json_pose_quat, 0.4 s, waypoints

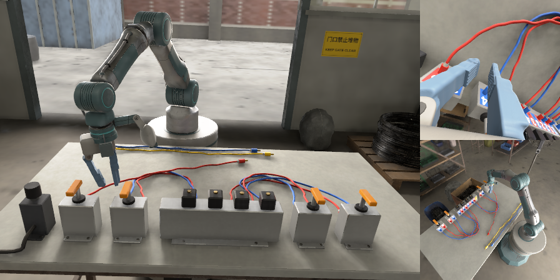R 638 -150 890, -4 9 -100, -35 93 10, 22. Base. Camera 1413 101 1369, -91 2 -40, 0 100 4
{"arm": {"position": [0.638, -0.150, 0.890], "rotation": [0.011, 0.177, -0.983, -0.049], "gripper": 0.022}, "base": [0.000, 0.000, 0.000]}

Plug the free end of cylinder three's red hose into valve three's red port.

{"arm": {"position": [0.541, -0.021, 0.887], "rotation": [0.033, 0.406, -0.911, -0.073]}}
